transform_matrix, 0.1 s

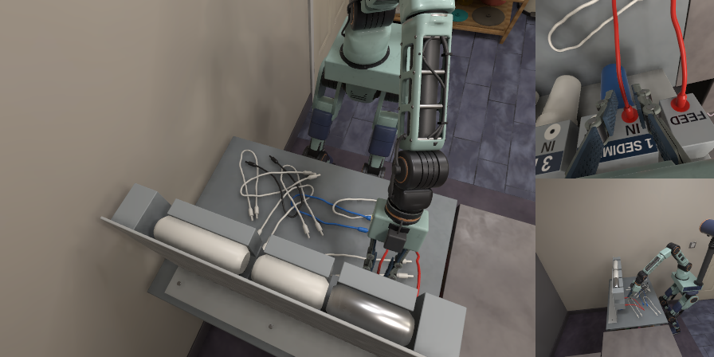R 666 218 204, 46 3 -89, -5 100 0, 26. Base. Camera 858 149 948, -38 -30 -87, -40 90 -14
matrix: -0.886 -0.054 0.460 0.666 -0.047 0.999 0.026 0.218 -0.460 0.001 -0.888 0.204; gripper: 0.026
base: 0.000 0.000 0.000

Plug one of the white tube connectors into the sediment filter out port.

matrix: -0.887 -0.054 0.459 0.658 -0.047 0.999 0.026 0.218 -0.460 0.001 -0.888 0.215
